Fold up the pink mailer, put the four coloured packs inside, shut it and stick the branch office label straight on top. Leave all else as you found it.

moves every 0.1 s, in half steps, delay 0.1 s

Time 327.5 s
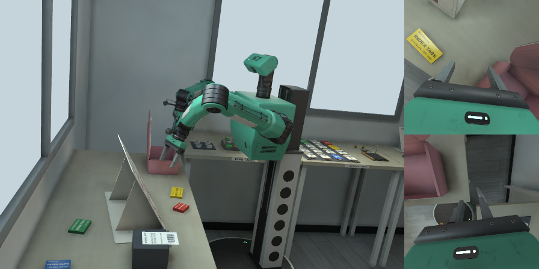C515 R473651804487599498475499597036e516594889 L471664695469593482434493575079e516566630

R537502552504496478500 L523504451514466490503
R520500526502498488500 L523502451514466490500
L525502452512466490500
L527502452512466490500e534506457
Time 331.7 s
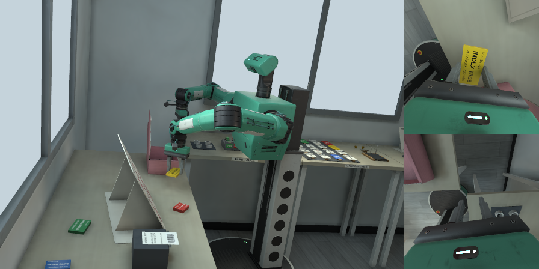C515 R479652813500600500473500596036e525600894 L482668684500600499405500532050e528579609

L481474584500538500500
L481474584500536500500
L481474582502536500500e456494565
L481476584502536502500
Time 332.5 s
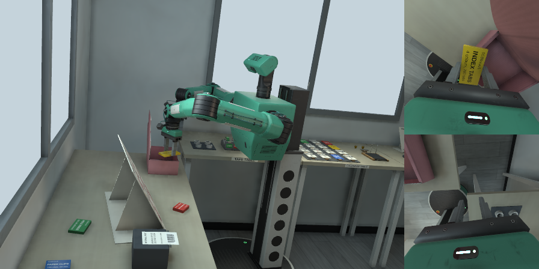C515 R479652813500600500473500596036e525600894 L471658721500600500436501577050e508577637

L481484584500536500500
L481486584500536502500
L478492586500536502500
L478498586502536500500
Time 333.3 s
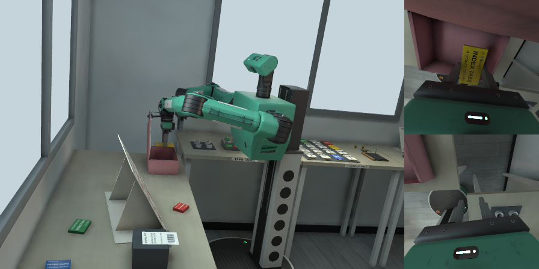C515 R479652813500600500473501596036e525600894 L462660756500600499482501598050e497583670

L499584504e493548515
L501582496
L502572498500500502500
L504552499
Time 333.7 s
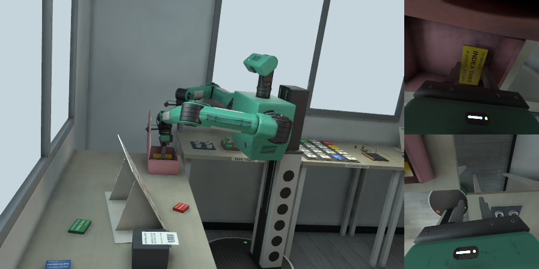C515 R479652813500600500473500596036e525600894 L461680757500600500484500599050e495596675

L502532498
L502514498
hold
hold
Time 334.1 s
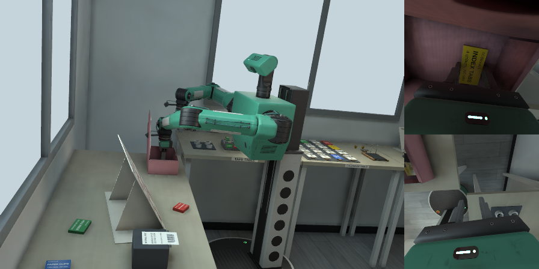C515 R479652813500600500473501596036e525600894 L462685757500600500484500599050e495599676

L502500498500500500515
hold
hold
hold
hold
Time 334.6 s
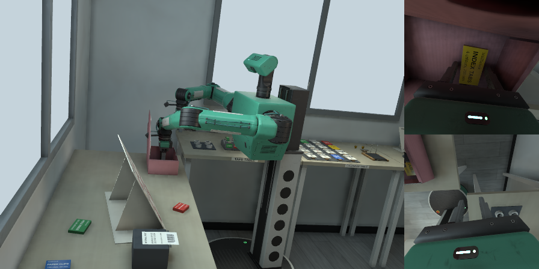C515 R479652813500600500473501596036e525600894 L461685757500600500484500599065e495599676

hold
L502474498
L502448498
L502420498e503454494
L505404497500500500503e505444493
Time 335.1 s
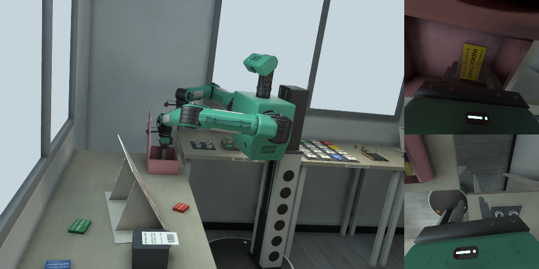C515 R479652813500600500473501596036e525600894 L462676757500600500484500599065e495594674

L507398485500502500500e508444481
L510414467500504500506e511452461
L515452438500508500500e511472441
L520492410500512500506e515490417
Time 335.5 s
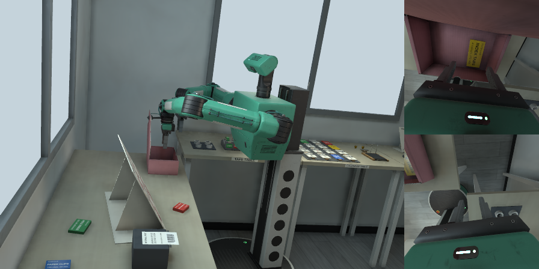C515 R479652814500600499473501596036e525600894 L463659753500600500486500599075e496584670

L525516397500514500500e519502408
L525520397500514500504e523506409
L527518399500512500500e526508411
L527514399498512500500e532504412
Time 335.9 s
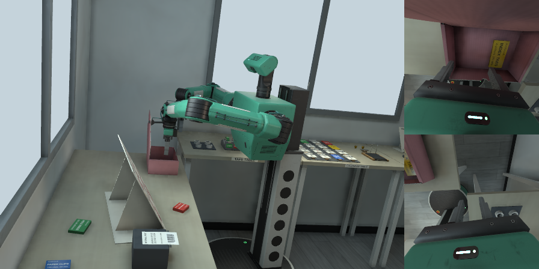C515 R479652813500600500473501596036e525600894 L468662731500600500496500600084e501583650

L527510397498512500500e538502413
L525508397500514500504e544502415
L525506397500514498500e550502414
L525504397500512500500e554502418
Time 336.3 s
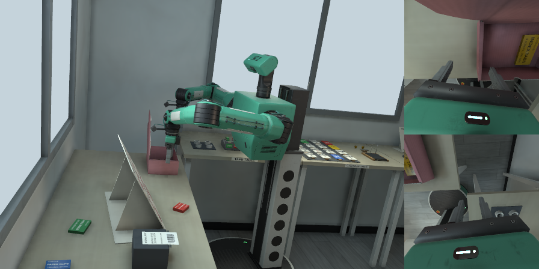C515 R479652813500600499473501596036e525600894 L473665709500600500506500600088e510583630

L525504397498512500500e557502423
L527502397498512500500e563504424
L527500397500512500500e568506427
L525500395500512500500e571506432
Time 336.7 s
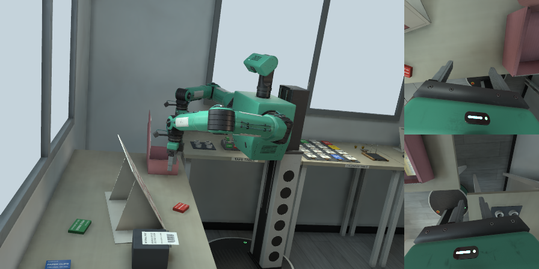C515 R479652813500600499473501596036e526600894 L478665687500600500515500599088e523584613

L525500397498512500500e572506438
L527500397498514500500e578506439
L527498399500514500500e579510445
L525498397500512500500e580508452
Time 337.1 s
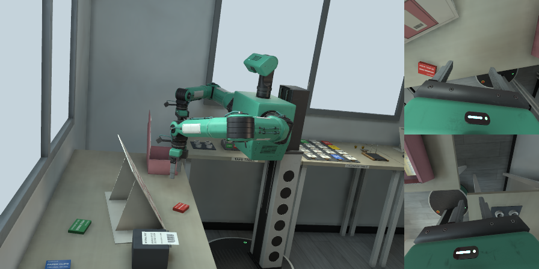C515 R479652813500600499473501596036e526600894 L484666665500600500525500597088e540585598

L525498397498512500500
L527498397498512500500
L527500397498512500500
L525502399500512500500e574512473
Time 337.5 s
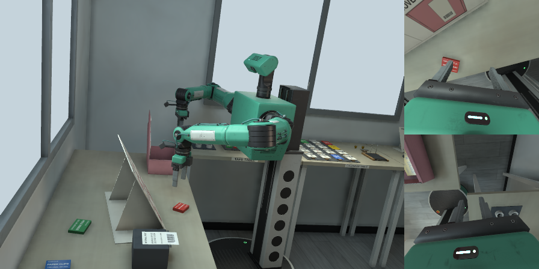C515 R479652813500600500473501596036e526600894 L489665643500600500534500594088e558587588

L522514413500512500500e560510481
L516526432498508500500
L511528461498504500500
L504518487
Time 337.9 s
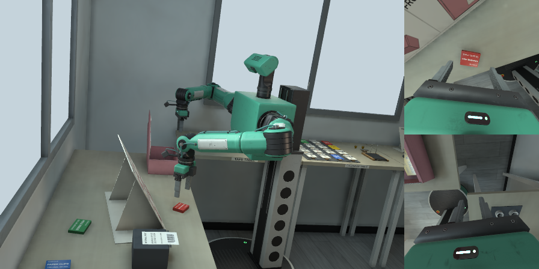C515 R479652813500600500473500596036e525600894 L493670626500600500541500591088e572590583

L502510500
L502504502
hold
hold
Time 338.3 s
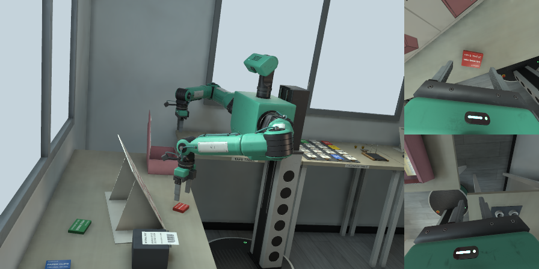C515 R479652813500600500473500596036e525600894 L493672625500600500541500591088e573592583

hold
hold
L500498502
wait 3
L504514501
L506532501500500500497
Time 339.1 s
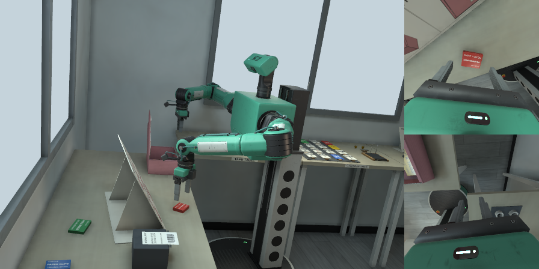C515 R479652813500600500473500596036e525600894 L493672625500600500541500591088e572592583

L506546501
L504548501
L504542501
L502534498
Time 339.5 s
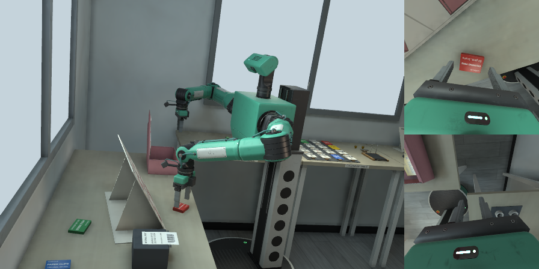C515 R479652813500600500473500596036e525600894 L494682626500600500541500591085e570596583

L502518498
L502504500
hold
L502498500500498500471
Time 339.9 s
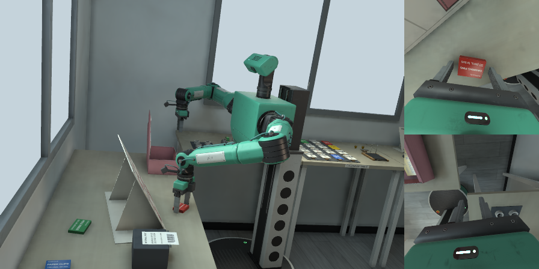C515 R479652813500600500473500596036e525600894 L494685626500600500541500591085e570597583

hold
hold
hold
hold
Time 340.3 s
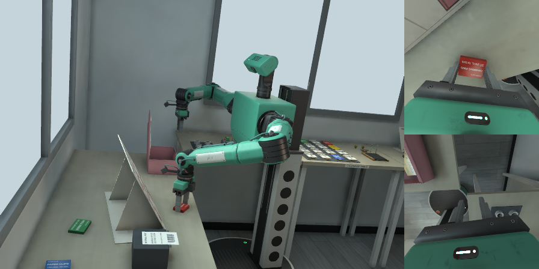C515 R479652813500600500473500596036e525600894 L494685626500600500540500592059e570597583

hold
L502474500500500500496e504486499
L499448506500500500505e506476499
L494438535500496500500e482474507
L486444567500492500500e463476512
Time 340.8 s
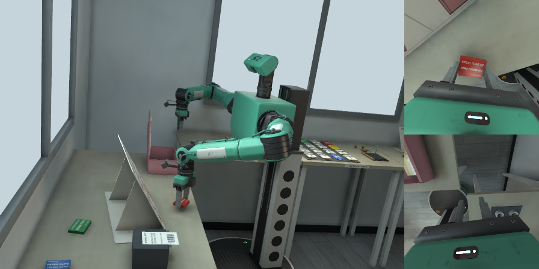C515 R479652813500600500473500596036e525600894 L494679627500600500539500592059e571594583

L480458590500490500500e437480521
L478476600500488500500e424484529
L477482606500488500500e412484539
L476484608502486500500e413484543
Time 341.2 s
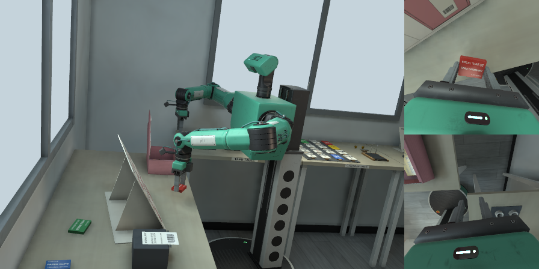C515 R479652813500600500473500596036e525600894 L488671649500600499531501595059e554589589

L477484606502486500500
L477484606502488500500
L479484604502488500500
L477482604502488502500e421486563
